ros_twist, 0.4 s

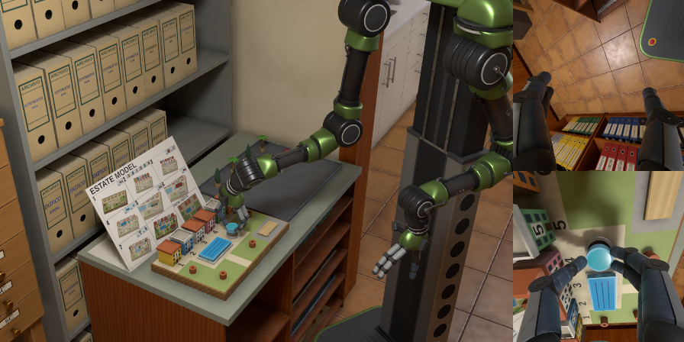R 492 -305 854, 0 0 -100, -51 86 0, 32, tips 0 -25 145, 12 24 146, -12 24 146. L 236 216 923, 43 0 -90, -90 1 -43, 126, tips 0 75 145, 12 -74 147, -12 -74 147. Base. Camera 1261 1211 2095, -42 -74 -52, -87 49 0

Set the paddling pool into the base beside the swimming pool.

right_twist: {linear: {x: -0.002, y: -0.001, z: -0.009}, angular: {x: 0.00, y: 0.00, z: 0.00}}
right_gripper: {position: 0.018}
right_thumb: {thumb_x: 0.000, thumb_y: 0.000, thumb_z: 0.000}
right_index: {index_x: 0.000, index_y: 0.000, index_z: 0.000}
right_middle: {middle_x: 0.000, middle_y: 0.000, middle_z: 0.000}
left_twist: {linear: {x: 0.000, y: 0.000, z: 0.000}, angular: {x: 0.00, y: 0.00, z: 0.00}}
left_gripper: {position: 0.126}
left_thumb: {thumb_x: 0.000, thumb_y: 0.000, thumb_z: 0.000}
left_index: {index_x: 0.000, index_y: 0.000, index_z: 0.000}
left_middle: {middle_x: 0.000, middle_y: 0.000, middle_z: 0.000}
cmd_vel: {linear: {x: 0.000, y: 0.000}, angular: {z: 0.000}}
